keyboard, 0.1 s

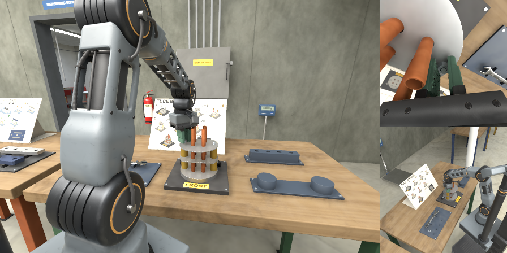R -27 233 631, 0 100 0, -83 0 -56, 16. Base. Camera 392, 0 28 96, 100 1 0

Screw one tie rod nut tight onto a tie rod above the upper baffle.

> e12 x16
